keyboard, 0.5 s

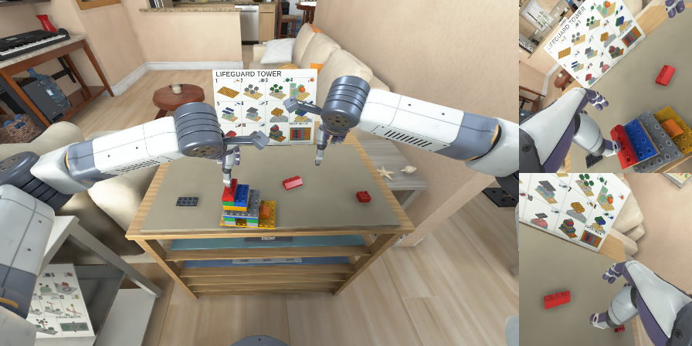R 177 355 444, 0 100 0, 34 0 94, 70, tips 15 4 125, 23 90 125, 6 89 125, -10 41 66, -21 39 59. L -77 372 379, 0 100 0, -8 0 -100, 70, tips 15 -4 124, 24 -90 125, 6 -90 125, -10 -41 64, -21 -39 59. Base. Head 0 45. Camera 520, 0 71 71, 100 0 0

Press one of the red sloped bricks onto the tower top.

R> x1 L> f26 w2 x1 ring 0 1 1
